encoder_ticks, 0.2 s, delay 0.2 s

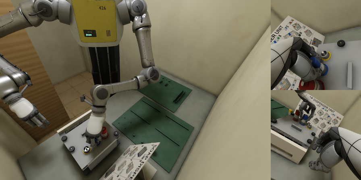R joints 9 74 -43 124 50 -26 18, 494 -301 185, 5 21 -98, 78 60 17, 33, tips 15 26 134, 25 76 135, 6 75 135, -11 43 71. L joints 37 15 -61 96 6 -75 60, 610 -53 157, 4 -3 -100, -96 26 -5, 16, tips 16 -33 133, 27 -64 135, 6 -67 136, -11 -46 60. Torso joints 927. Base. Camera 923 49 752, -72 18 -67, 19 98 6
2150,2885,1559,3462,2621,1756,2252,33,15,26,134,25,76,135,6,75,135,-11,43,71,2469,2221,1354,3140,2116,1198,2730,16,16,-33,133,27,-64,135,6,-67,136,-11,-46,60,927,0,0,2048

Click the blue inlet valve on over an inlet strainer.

2150,2884,1558,3461,2622,1757,2251,33,14,26,134,25,76,135,6,75,135,-11,44,71,2476,2224,1348,3139,2122,1198,2738,19,16,-32,133,27,-65,135,7,-68,136,-11,-46,60,927,0,0,2048
